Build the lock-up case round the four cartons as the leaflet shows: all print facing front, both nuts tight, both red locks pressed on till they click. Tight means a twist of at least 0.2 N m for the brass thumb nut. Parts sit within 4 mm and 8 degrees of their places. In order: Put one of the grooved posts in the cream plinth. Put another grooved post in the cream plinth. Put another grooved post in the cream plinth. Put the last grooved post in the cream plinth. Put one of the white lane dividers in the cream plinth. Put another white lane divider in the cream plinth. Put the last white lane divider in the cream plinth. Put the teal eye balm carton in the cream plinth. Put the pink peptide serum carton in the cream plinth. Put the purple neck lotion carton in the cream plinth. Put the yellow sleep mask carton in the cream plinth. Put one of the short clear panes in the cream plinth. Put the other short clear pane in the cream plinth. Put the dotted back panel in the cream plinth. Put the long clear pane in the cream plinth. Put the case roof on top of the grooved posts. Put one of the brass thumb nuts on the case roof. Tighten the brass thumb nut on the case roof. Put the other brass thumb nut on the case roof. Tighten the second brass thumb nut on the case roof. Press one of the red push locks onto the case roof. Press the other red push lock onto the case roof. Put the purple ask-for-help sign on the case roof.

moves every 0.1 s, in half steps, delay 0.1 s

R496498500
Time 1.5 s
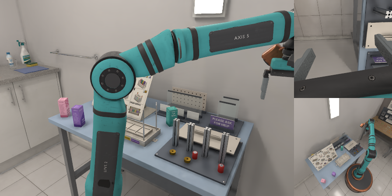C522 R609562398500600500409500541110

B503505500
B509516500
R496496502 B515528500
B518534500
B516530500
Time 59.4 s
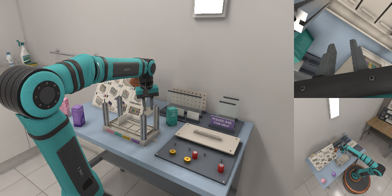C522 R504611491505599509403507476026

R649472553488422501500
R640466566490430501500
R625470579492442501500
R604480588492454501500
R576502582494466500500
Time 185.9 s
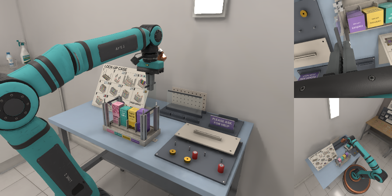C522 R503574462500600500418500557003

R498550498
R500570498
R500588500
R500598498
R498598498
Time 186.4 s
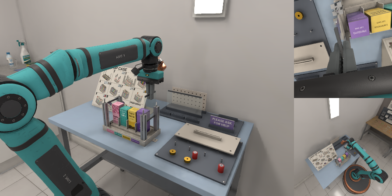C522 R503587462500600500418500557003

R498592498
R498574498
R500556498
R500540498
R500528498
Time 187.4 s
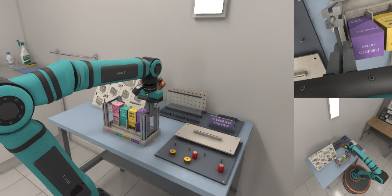C522 R503606462500600500418500557003

R500500500500500500506
hold
hold
R500490498
R500474498
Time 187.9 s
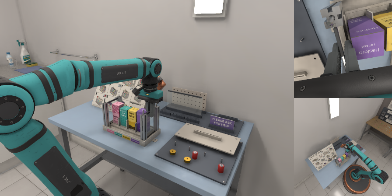C522 R503606463500600500418500557009

R500456498
R498444498
R504440506500496500500
R513438517500490500500
R533442542500476500500
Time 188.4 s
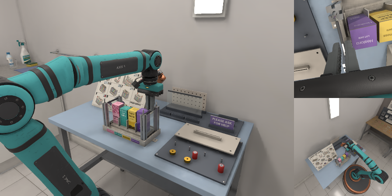C522 R504596464501600500417500555009

R553448568500462502500
R573460595500448502500
R586474614500438500500
R594486623500432500519
R595494627500428500500
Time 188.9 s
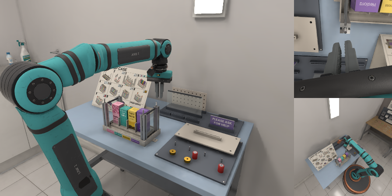C522 R517588480500600500404500527010

R595500627500428500500
R595504627500428500500
R595508625502430500500
R595512625502430500500
R595514625502430500500
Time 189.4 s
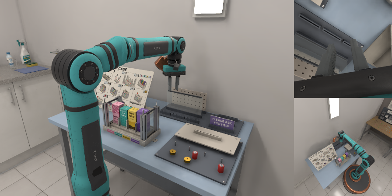C522 R537589507500600500403499475028

R593516625500430498500
R590518621500432498500
R584518612500438498500
R573516597502446500500
R560512580502456500500
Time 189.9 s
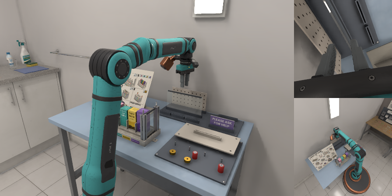C522 R557593532500600500426500432028

R544508559502466500500
R531506542500476498500
R518504525500484498500
hold
hold
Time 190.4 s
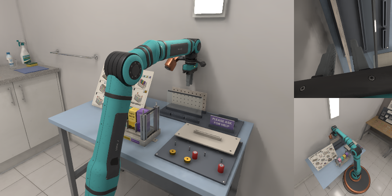C522 R565595543500600500442500418028

R498496500
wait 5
R496496500
hold
hold
hold
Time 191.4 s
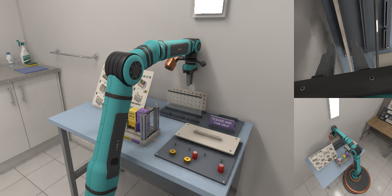C522 R565595543500600500443500418028

R498512498
R498526498
R498544498
R498556500
R498562498
R498564500
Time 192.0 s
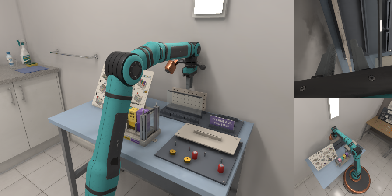C522 R565601543500600500443500418028

R496558498
R496550498
R498536498
R498526498
R498514500
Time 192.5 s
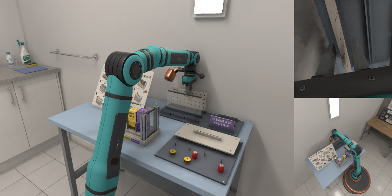C522 R565613543500600500443500418028

hold
hold
R498498498500500500472
hold
hold
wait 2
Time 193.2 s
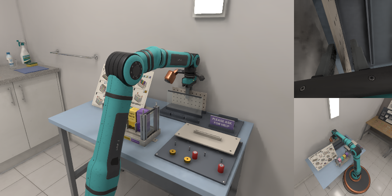C522 R565616543500600500443500418028

R498496500
hold
hold
hold
hold
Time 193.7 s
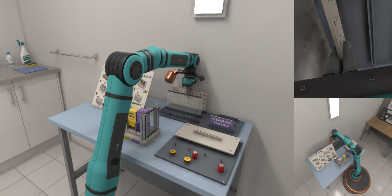C522 R566616543501600501443501418004

R496480498
R496462496
R496436496
R494416494
R495388488
R495366480
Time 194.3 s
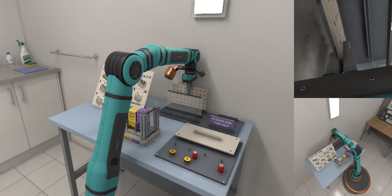C522 R565608543500600500443500418004

R491352463
R484350445
R469362424
R455376405
R433398393
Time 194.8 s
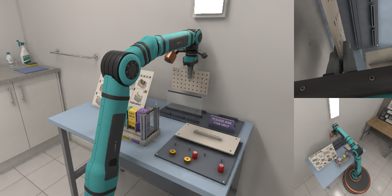C522 R562577533500600500443500418004

R416416386
R398434389
R383448394
R372458405
R364466414
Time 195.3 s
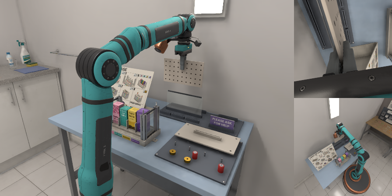C522 R546562512500600500443501418004

R355470426
R350476433
R346482443
R343492451
R346506459
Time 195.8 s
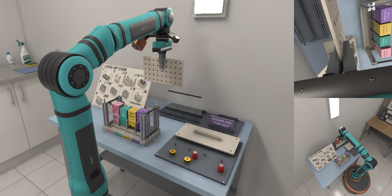C522 R516557497501600500443501418004

R358522470
R387540480
R419552488
R452552495
R474544498
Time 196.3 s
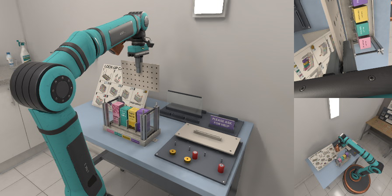C522 R488563491501600500443500418004

hold
R494510498
R498500498
hold
hold
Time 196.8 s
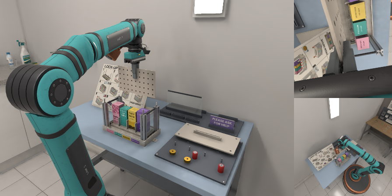C522 R486568491500600500443500418004

hold
hold
R500498498
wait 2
R500512498
R500526498
R500542498
R500546498
R500540498
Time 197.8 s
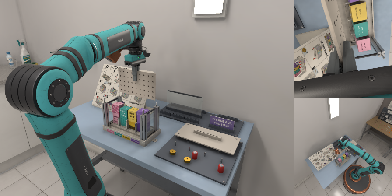C522 R486573491500600500443500418004

R498530498
R498520498
R498514498
hold
hold
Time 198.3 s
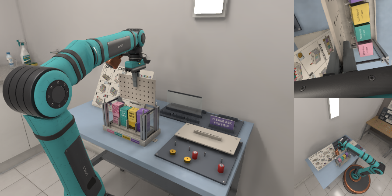C522 R486579491500600500443500418004

R500498498
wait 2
R498510498
R498526498
R498550498
R500570498
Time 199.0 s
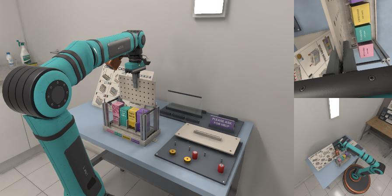C522 R486581491500600500443500418004

R500586498
R500596498
R498596498
R498590498
R498574498
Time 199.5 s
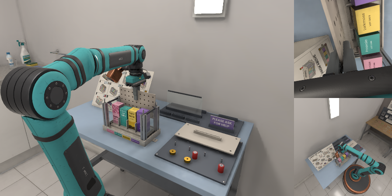C522 R486601491500600500443500418004

R500556498
R500540498
R500528498
R498516498
hold
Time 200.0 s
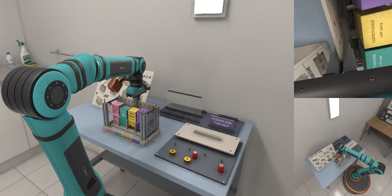C522 R486611491500600500443500418004

hold
R498500500500500500514
hold
hold
R500498498
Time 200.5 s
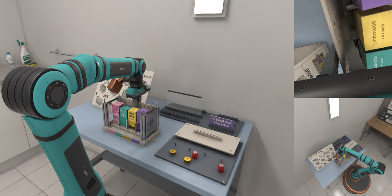C522 R486612491500600500443500418018

R500496498
R500482498
R500464498
R500440498
R500428498
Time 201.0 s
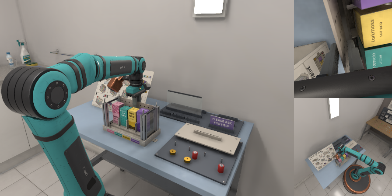C522 R486609491500600500443500418018

R500430500
R506440502
R527452514
R552458528
R585462546
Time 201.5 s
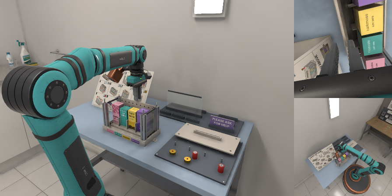C522 R489596492500600500443500418018

R610464560500500500510
R626468567
R633474572
R635478572
R637484574
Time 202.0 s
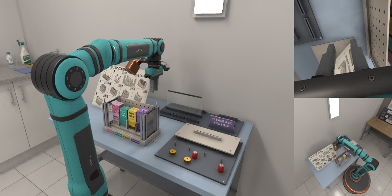C522 R515589507499600500443500418028

R639488576
R637494576500502498500
R631502571
R622510567
R602520555
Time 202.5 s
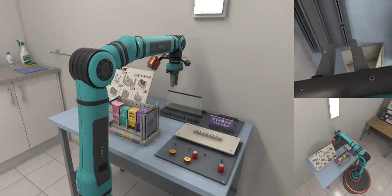C522 R543589522499600500442499418028

R581526544
R552530528
R529526516
R512518507
hold
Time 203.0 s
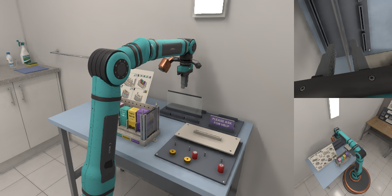C522 R555594529500600500442500418028

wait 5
R496496498
hold
hold
R496516500
R496538502
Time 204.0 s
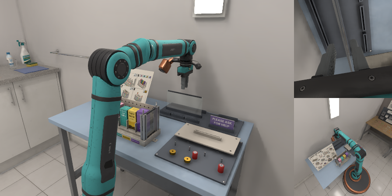C522 R555595529500600500442500418028

R494560502
R496570502
R496574500
R498570498
R498556498
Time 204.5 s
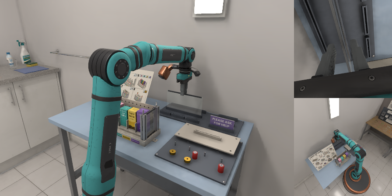C522 R554607529500600500442500418028

R498540498
R498522498
hold
R498500500
R498498500500500500472
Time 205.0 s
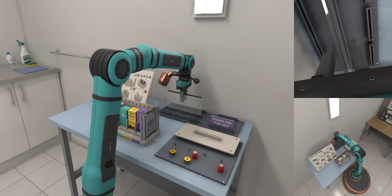C522 R555615529500600500442500418028

hold
hold
R496496496
hold
hold
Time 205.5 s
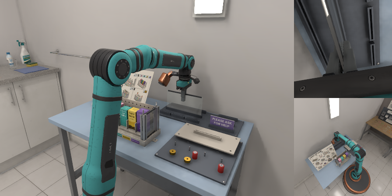C522 R555615530500600501442501418004

R496480496
R496460496
R494432494
R489412487
R476388472
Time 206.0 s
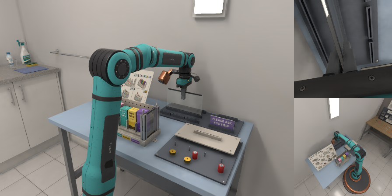C522 R554609529500600500442500418004

R461372455
R441368432
R422378414
R407394403
R395408398
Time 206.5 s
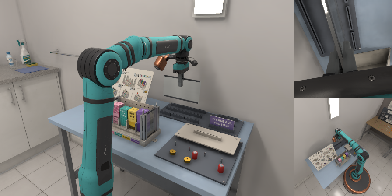C522 R544584517500600500442500418004

R387418398
R379426397
R375434399
R369440401
R364446404
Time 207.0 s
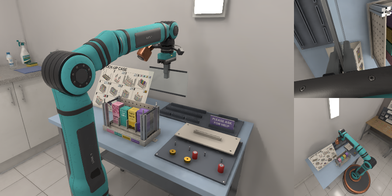C522 R520568497500600500442501419004

R362450406
R358456410500498502500
R356462414
R353478419
R359496428
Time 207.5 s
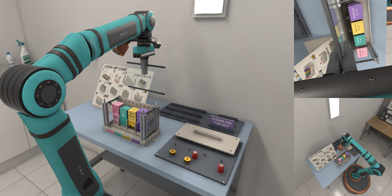C522 R491559478501600500443500418004

R382522444
R412544462
R447552478
R473546490
R488528495
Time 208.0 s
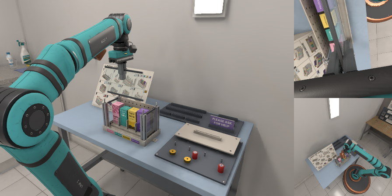C522 R471564469500600500443500418004

hold
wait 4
R500498500
hold
R500500500
hold
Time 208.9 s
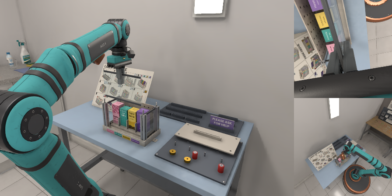C522 R470568469500600500443500418004

hold
hold
R500510500
R498526500
R498540500
R496546500
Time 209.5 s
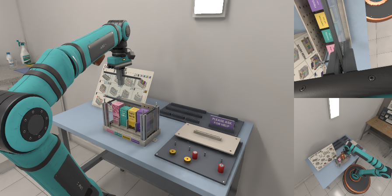C522 R470571469500600500443500418004

R498540500
R498530500
R498520500
R498514500
hold
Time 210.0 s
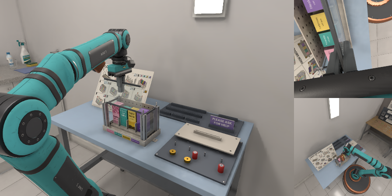C522 R470578469500600500443500418004

R500502498
hold
R500498498
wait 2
R500510498
R500526498
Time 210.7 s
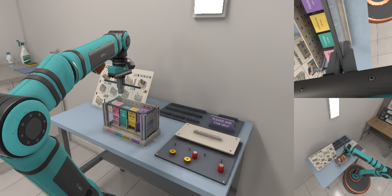C522 R470579469500600500443500418004

R500550500
R498568500
R498586500
R498596498
R500598498
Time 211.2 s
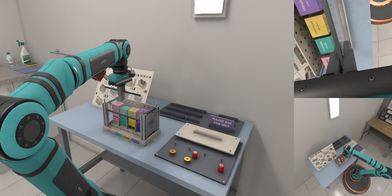C522 R470592469500600500443500418004

R500592498
R500574500
R498556500
R498538500
R500528498
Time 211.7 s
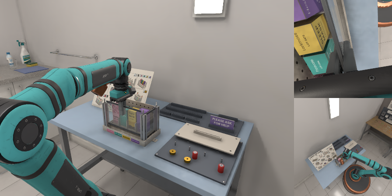C522 R470608469500600500443500418004

R500516498
hold
hold
R498502500500500500514
hold
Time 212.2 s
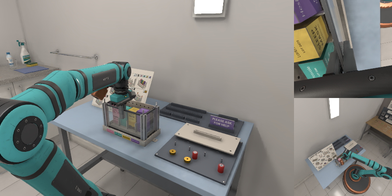C522 R470612469500600500443500418004

hold
hold
R500496500
R500480500
R500462498
